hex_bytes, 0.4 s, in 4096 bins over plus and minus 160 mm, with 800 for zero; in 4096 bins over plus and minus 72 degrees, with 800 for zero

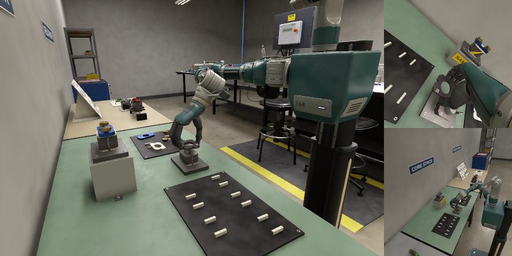R -21 276 687, -1 100 0, -88 -1 -47, 51, tips 15 12 124, 21 79 125, 4 78 125, -12 78 122, -27 74 110. Base. Camera 390, -1 31 95, 100 3 0

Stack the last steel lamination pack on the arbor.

5256BE85980580E7F19F8800800800800800800800800800800800800800800800800800800
